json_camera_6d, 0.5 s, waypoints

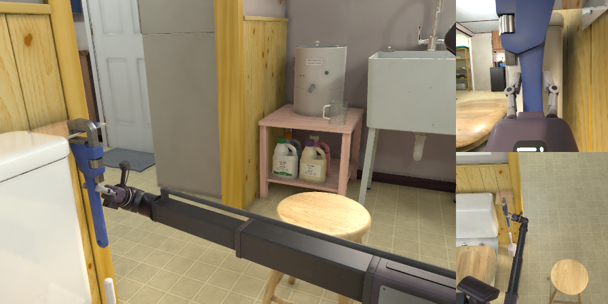R -365 96 953, -37 -31 -88, -90 -12 42, 34. Camera 1120, -3 -95 -32
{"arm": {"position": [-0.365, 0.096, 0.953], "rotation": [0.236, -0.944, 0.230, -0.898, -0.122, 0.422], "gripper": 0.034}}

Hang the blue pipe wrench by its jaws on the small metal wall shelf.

{"arm": {"position": [-0.366, 0.097, 0.951], "rotation": [0.242, -0.939, 0.245, -0.899, -0.122, 0.421], "gripper": 0.000}}
